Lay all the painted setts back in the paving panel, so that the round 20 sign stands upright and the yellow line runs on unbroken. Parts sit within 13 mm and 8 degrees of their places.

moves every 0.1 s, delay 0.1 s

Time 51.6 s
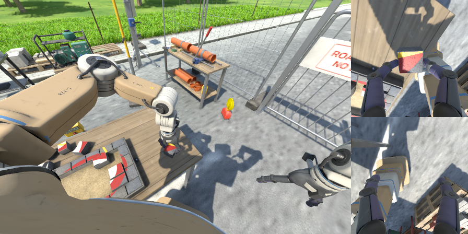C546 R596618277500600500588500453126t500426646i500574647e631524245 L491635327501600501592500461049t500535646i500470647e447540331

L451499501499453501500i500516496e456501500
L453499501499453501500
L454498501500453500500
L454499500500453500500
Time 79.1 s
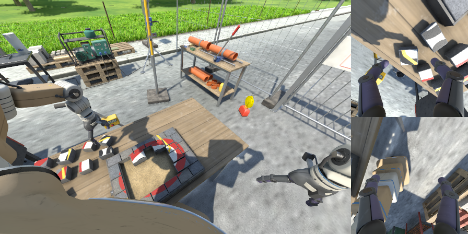C546 R597618277500600500588500453126t500426646i500574647e632525245 L392645354500600499480499402095t500556646i500445647e384546309

L499502499
hold
hold
hold
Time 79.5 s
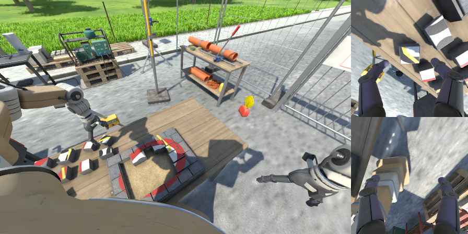C546 R597618277500600500588500453126t500426646i500574647e632525245 L390647355500600500482500402095t500556646i500445647e385547310

hold
hold
L502498498
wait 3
L500507498500499500500t500487500i500512500
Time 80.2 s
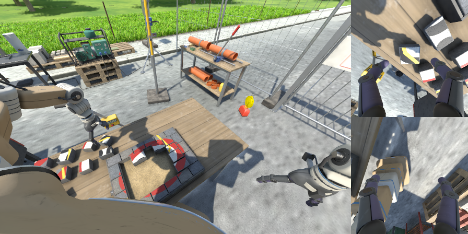C546 R597618277500600500588500453126t500426646i500574647e632525245 L391647355500600500482500402095t500556646i500445647e384547309

L499517498
L499521498500499500500i500512500
L500520498t500496499i500512500e510509506
L500515498t500498500i500511500
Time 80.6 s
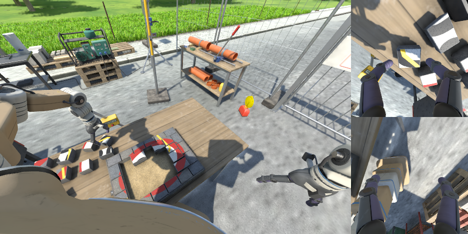C546 R597618277500600500588500453126t500426646i500574647e632525245 L390654355500600500483500401071t500544646i500456647e387550311

L501509499t500496500i500505500
L500504498t500491500i500501500
L501500498t500494499i500511498
Lt500485497i500528493
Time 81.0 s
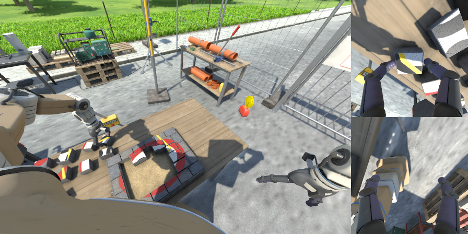C546 R597618277500600500588500453126t500426646i500574647e632525245 L390659354500600500483500401059t500539646i500463647e389553312

Lt500476493i500542484
Lt500473492
Li500538486
Lt500477494i500533489
Lt500480495i500530491
Lt500482496i500527492
Lt500483497i500525493
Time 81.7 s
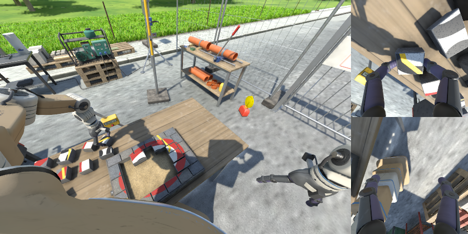C546 R597618277500600500588500453126t500426646i500574647e632525245 L390659354500600500483500401052t500536646i500468646e389553312

L500497499t500484497i500524494
hold
Lt500485497i500523494
hold
Li500522494
hold
L501492499i500522495
L501483499
L501470498
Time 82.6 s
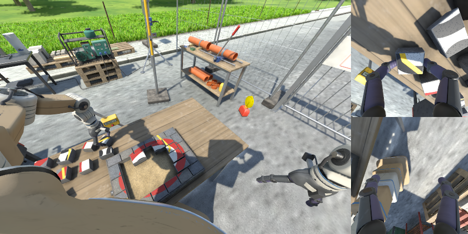C546 R597618277500600500588500453126t500426646i500574647e632525245 L390658354500600500483500401052t500536646i500468646e389552312

L501456498500502500500
L509453495500508499500t500486498i500521495
L524460490500516499500t500487498
L540472485500525500500i500520495
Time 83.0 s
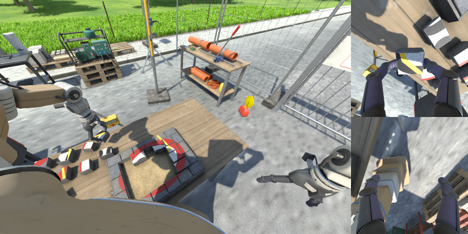C546 R597618277500600500588500453126t500426646i500574647e632525245 L392643354500600500478500402052t500536646i500467647e383545308

L552483480500532500500t500487498i500519495
L558491478499537500500t500488498e511496513
L560496477499541500500i500518496e517498518
L561497477500544500500e523499523
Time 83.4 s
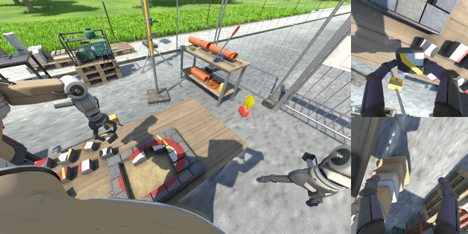C546 R597618277500600500588500453126t500426646i500574647e632525245 L412636347500600501438500422053t500537646i500468647e383542308

L560498476500545499500t500487498
L558497477499544499500
L558497477499545500500
L559498478500545500500t500489498
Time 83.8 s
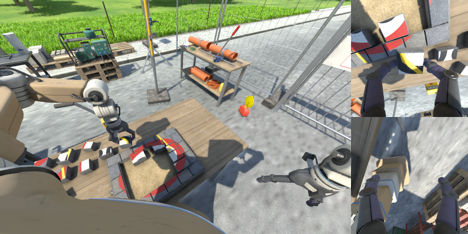C546 R597618277500600500588500453126t500426646i500574647e632524245 L437635337500600501402500478053t500536646i500467647e394541318

L560498478500545499500
L559498477500543499500e556501521
L560498476500541500500e562499518
L558501477500536500500i500517496
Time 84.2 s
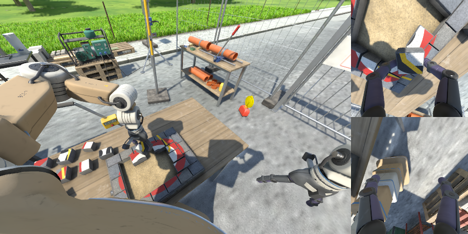C546 R597618277500600500588500453126t500426646i500574647e632524245 L463636328500600501410500543053t500537646i500467647e415543329

L552504480500530500500
L542506484500523499500
L528509488500516499500t500488498i500518496
L515507493500509499500
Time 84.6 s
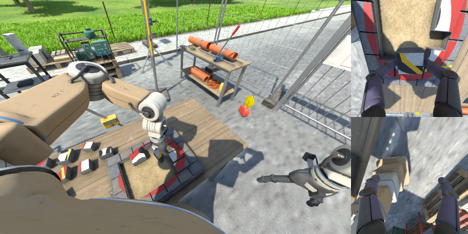C546 R596618277500600500588500453126t500426646i500574647e631524245 L485638320500600500439500579053t500537646i500467647e439545332

L505502497
L500499499
hold
hold
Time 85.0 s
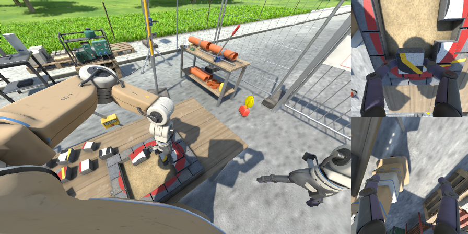C546 R596618277500600500588500453126t500426646i500574647e631524245 L490640318500600500446500584053t500536646i500467647e444547331

hold
hold
L497498500
L497499500
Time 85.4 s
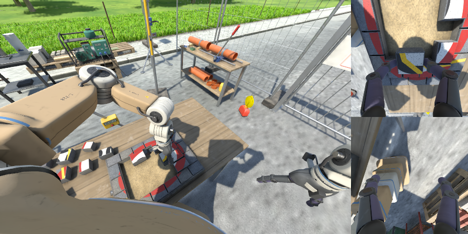C546 R596618277500600500588500453126t500426646i500574647e631524245 L489640319501600500446500584053t500536646i500467647e443547331

hold
hold
hold
L498502498500500501500
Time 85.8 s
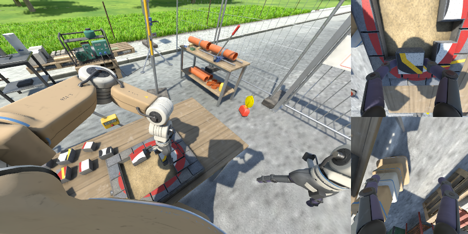C546 R596618277500600500588500453126t500426646i500574647e631524245 L489641319501600500446500584053t500536646i500467647e443547331

L498508497
L498514497
L498518497t500489498i500517496
L498518499
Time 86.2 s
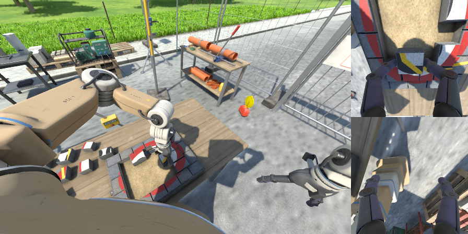C546 R596618277500600500588500453126t500426646i500574647e631524245 L489645318500600500446500584053t500536646i500467647e444550331

L498515499
L499513499
L499509499
L499506499
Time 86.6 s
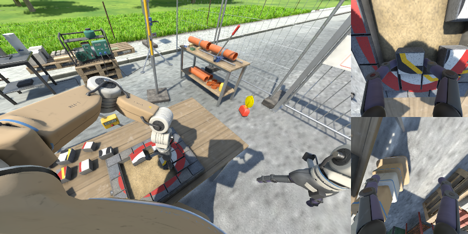C546 R596618277500600500588500453126t500426646i500574647e631524245 L488653318500600500446500584053t500537646i500467647e444555330

L499503499
hold
hold
hold
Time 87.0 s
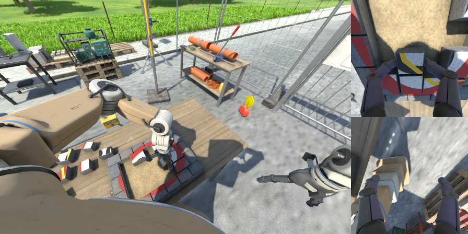C546 R596618277500600500588500453126t500426646i500574647e631524245 L488655318500600500446500584053t500537646i500467647e444557329

Lt500494499i500509498
L499496500t500501500i500501500
L499490500t500502500i500498500
L499482499t500504500i500496500e500486503
L496474499500499500500t500510500i500488500
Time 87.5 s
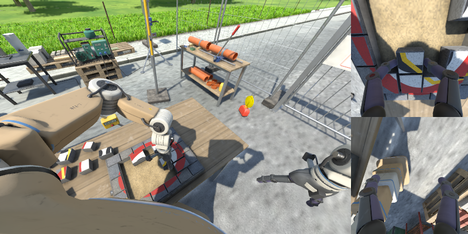C546 R596618277500600500588500453126t500426646i500574647e631524245 L488653318500600500446500584056t500539646i500466647e444556329

L490468499499497500500t500518500i500479500
L473471501499494500500t500514500
L456477502500491500500
L445487503500489500500
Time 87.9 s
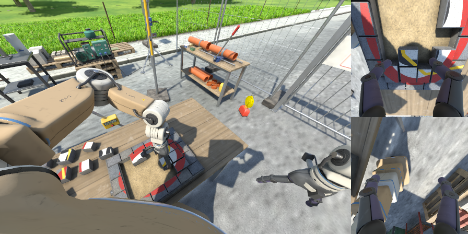C546 R596619277500600500588500453126t500426646i500574647e631525245 L483642318500600500442500581090t500554646i500448648e437548332

L440494504500487501500
L438498504499486501500e440493485
L437499504499485500500
L439499504500485500500
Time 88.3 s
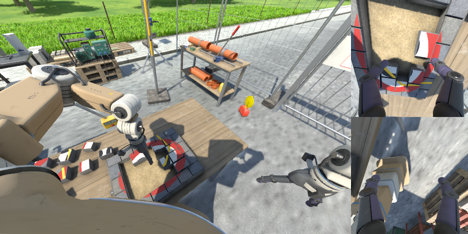C546 R597618277500600500588500453126t500426646i500574647e632525245 L458639320500600500428500569095t500556646i500444647e412545328

L438499504500484501500
L439499504500483501500
L439499504500483501500
L439499504500483501500
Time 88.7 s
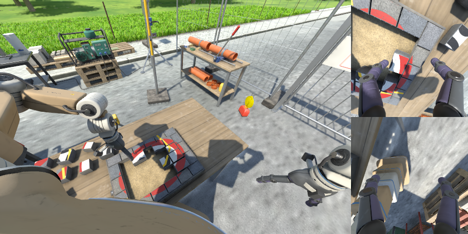C546 R597618277500600500588500453126t500426646i500574647e632525245 L432639322500600500413501550095t500556646i500444647e386543312

L440499504501483501500
L439499504501483501500
L439498503501483501500
L439498503500483500500
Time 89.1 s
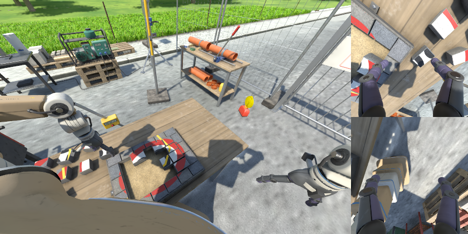C546 R597618277500600500588500453126t500426646i500574647e632525245 L406639324500600500403500526095t500556646i500444647e372541293

L440499504500484500500
L439499504500484501500e495501484
L439499503500484502500e498503491
L440500503501486501500
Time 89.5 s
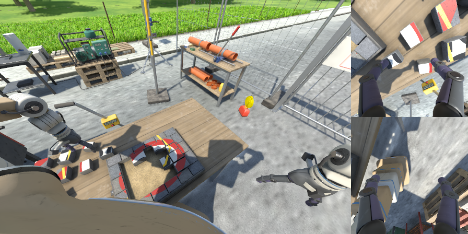C546 R597618277500600500588500453126t500426646i500574647e632525245 L379639326501600499400501501095t500556646i500444647e367540282

L441503504501487501500
L446510503500489501500
L453514503500491501500
L467515502500494502500
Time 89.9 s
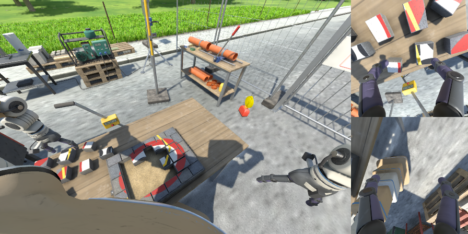C546 R597618277500600500588500453126t500426646i500574647e632525245 L354641328502600500402502482095t500556646i500444647e369541285

L482514501501496502500
L493508500
hold
hold
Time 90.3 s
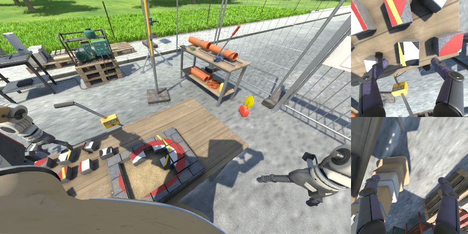C546 R597618277500600500588500453126t500426646i500574647e632525245 L344647329501600500403501475095t500556646i500444647e372544292

hold
hold
hold
L502499498
L503499498
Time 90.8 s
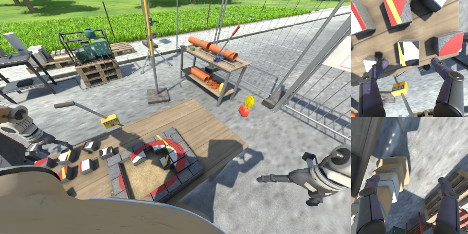C546 R597618277500600500588500453126t500426646i500574647e632525245 L344647329500600500403500475095t500556646i500444647e372544292

hold
hold
L500506498t500494500i500502500
L500515497t500486500i500511500
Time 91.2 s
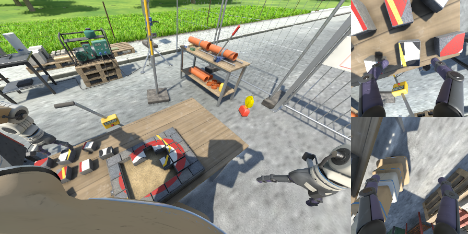C546 R597618277500600500588500453126t500426646i500574647e632525245 L344648329500600500403500475095t500556646i500444647e372544292

L501519497499500500500
L501519497t500493500i500511500
L501515498i500511500
L500509498t500498500i500511500
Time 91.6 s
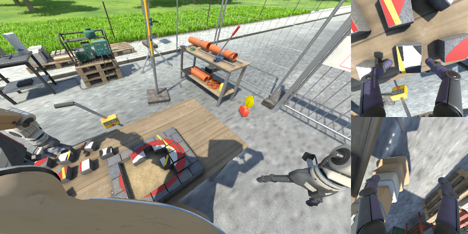C546 R597618277500600500588500453126t500426646i500574647e632525245 L344656328500600499403500475072t500543646i500455647e374548296

Lt500495500i500505500
Lt500491500i500505500
L501498499t500497500i500506499
Lt500490498i500521495
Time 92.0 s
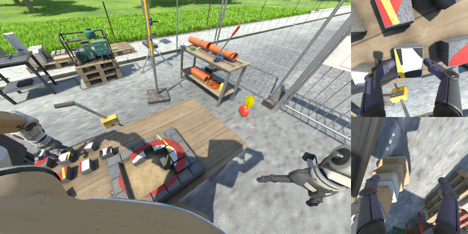C546 R597618277500600500588500453126t500426646i500574647e632525245 L344659328500600499403500475058t500538646i500463647e375550297

Lt500479494i500536487
Lt500475492i500540484
Lt500479494i500534488
Lt500478494i500534489
Lt500481496i500530491
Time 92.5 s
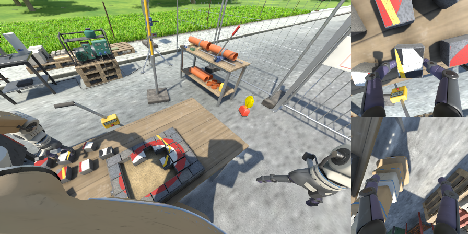C546 R597618277500600500588500453126t500426646i500574647e632525245 L344659328500600499403500475052t500535646i500467646e375550297

Lt500483496i500528492
Lt500484497i500526493
L501496499t500485497i500525494
Li500524494
hold
Lt500486497i500522494
Li500522495
L500492498t500487498i500521495
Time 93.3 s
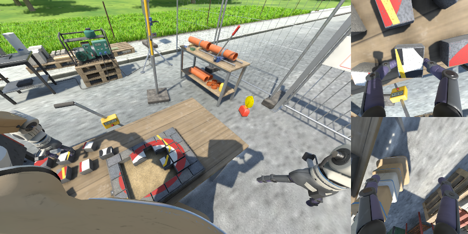C546 R597618277500600500588500453126t500426646i500574647e633525245 L345659328500600499403500475052t500536646i500467647e375550296

L500483498
L501470499
L503455499500501500500i500519495
L513452499500503500500t500487497
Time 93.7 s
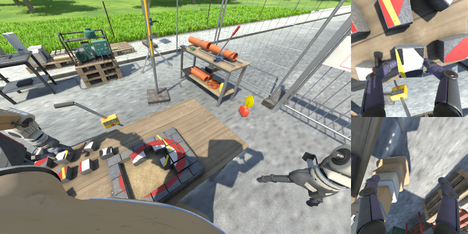C546 R597618277500600500588500453126t500426646i500574647e633525245 L344653328500600500403500475052t500537646i500468647e373546293

L530460499500507500500t500488498i500518496
L545472500500511500500
L556483502500514500500
L563491501500515499500
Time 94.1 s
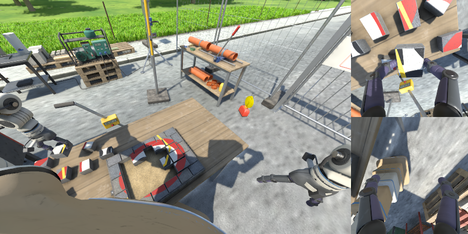C546 R597618277500600500588500453126t500426646i500574647e633525245 L355637328499600500401499484053t500537646i500467647e368540282

L564496499499516499500i500517496
L563498497499517499500
L564499496500518499500
L564498494500518499500
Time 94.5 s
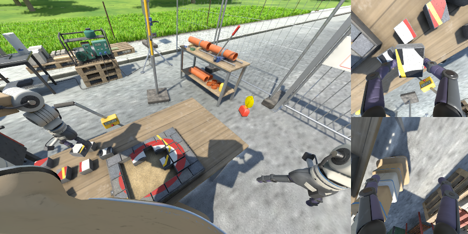C546 R597618277500600500588500453126t500426646i500574647e632525245 L382635328499600500400499509053t500537646i500467647e368540284

L564497492500519499500
L564497491500520499500
L563498490499520499500
L562498488499519499500e530505542
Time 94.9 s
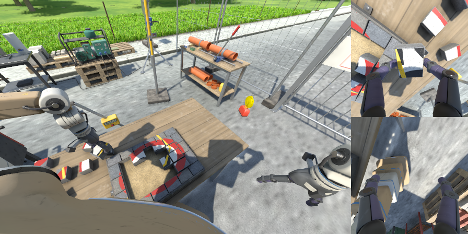C546 R597618277500600500588500453126t500426646i500574647e632525245 L409636326499600501407499536053t500537646i500467647e374541296

L563497486500519499500e537504544
L562497485500518499500e544504544
L561498484499517499500e552505542
L560498483499517499500e560501539
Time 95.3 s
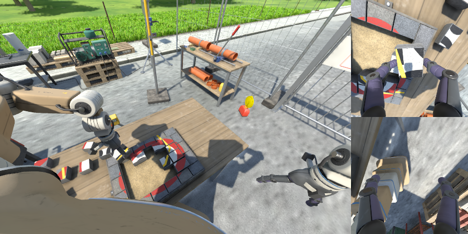C546 R597618277500600500588500453126t500426646i500574647e632525245 L436636321499600501421499561053t500537646i500467647e389544314

L560498481500516499500e569495535
L557500480500514500500e570496528
L553504481500512500500e567504517
L544508483500510499500e553510508
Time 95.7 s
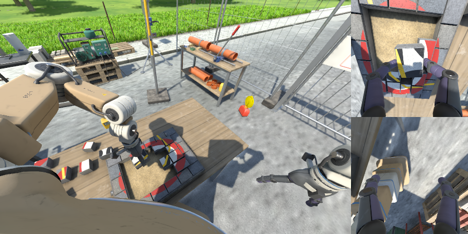C546 R597618277500600500588500453126t500426646i500574647e632525245 L461637314499600501437499578053t500537646i500467647e417543329

L529509488500507499500e533511502
L514506493e517508500
L505502497e506503500
L500498499
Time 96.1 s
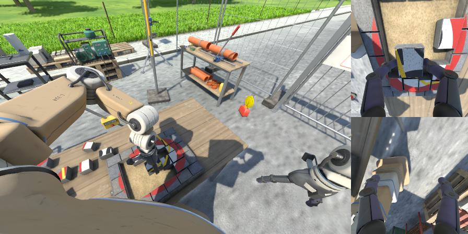C546 R596618277500600500588500453126t500426646i500574647e631525245 L474641309499600501446499584053t500537646i500467647e434548332

hold
hold
hold
L499498499500501500500
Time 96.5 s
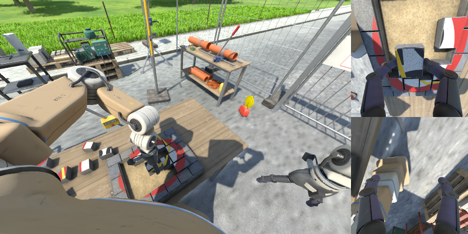C546 R596618277500600500588500453126t500426646i500574647e632524245 L475641309500600501446499584053t500537646i500467647e434548332

L498499500
L497499500500500500500
hold
hold
